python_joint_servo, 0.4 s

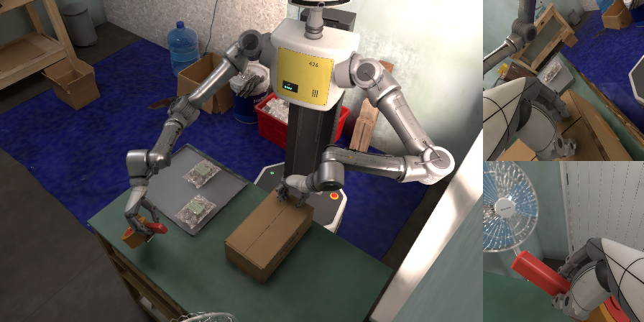R joints 48 35 -26 72 55 -52 48, 852 -228 921, 13 64 -76, 98 -20 0, 16, tips 15 31 134, 26 63 135, 7 63 136, -11 64 131. L joints 43 59 -47 126 90 -61 -41, 513 135 892, 17 -9 -98, 23 97 -5, 36, tips 14 -24 134, 25 -75 135, 7 -77 135, -11 -77 131. Torso joints 699. Base. Camera 1318 389 2003, -59 -33 -73, -47 88 -3
right.servo_j([0.842, 0.606, -0.448, 1.260, 0.960, -0.913, 0.843])
right.gripper.move(0.016)
right.move_thumb(0.015, 0.031, 0.134)
right.move_index(0.026, 0.063, 0.135)
right.move_middle(0.007, 0.063, 0.136)
right.move_ring(-0.011, 0.064, 0.131)
left.servo_j([0.754, 1.036, -0.812, 2.208, 1.565, -1.060, -0.723])
left.gripper.move(0.036)
left.move_thumb(0.014, -0.024, 0.134)
left.move_index(0.025, -0.075, 0.135)
left.move_middle(0.007, -0.077, 0.135)
left.move_ring(-0.011, -0.077, 0.131)
torso.move(0.699)
base.move(0.000, 0.000, 0.000)

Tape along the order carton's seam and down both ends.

right.servo_j([0.782, 0.651, -0.282, 1.259, 1.248, -0.852, 0.713])
right.gripper.move(0.001)
right.move_thumb(0.020, 0.069, 0.118)
right.move_index(0.021, 0.040, 0.124)
right.move_middle(0.006, 0.052, 0.130)
right.move_ring(-0.011, 0.059, 0.129)
left.servo_j([0.745, 1.033, -0.816, 2.198, 1.565, -1.056, -0.737])
left.gripper.move(0.037)
left.move_thumb(0.014, -0.023, 0.135)
left.move_index(0.025, -0.076, 0.135)
left.move_middle(0.006, -0.077, 0.135)
